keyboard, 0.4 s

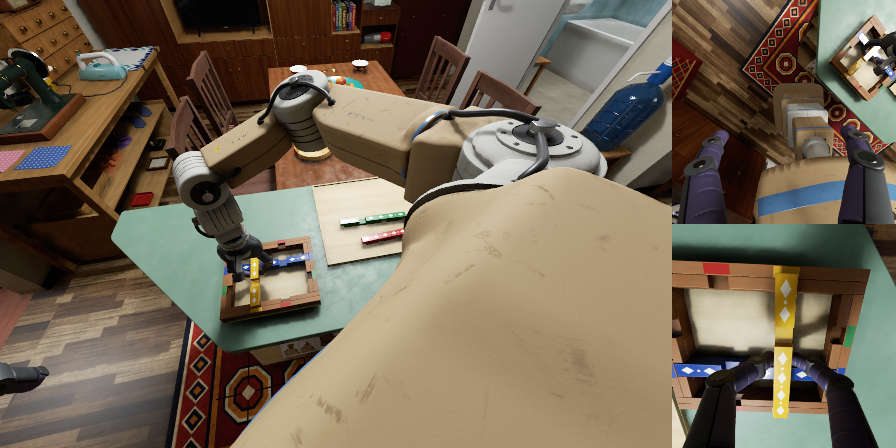R -208 566 286, 1 100 0, -98 1 -20, 14, tips 0 -17 145, 0 14 146. L -287 224 -39, 0 100 0, 57 0 82, 126, tips 0 75 146, 0 -74 147. Base. Head -55 52. Camera 621, 0 79 62, 100 0 0

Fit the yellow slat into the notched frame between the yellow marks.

R> f9 x14
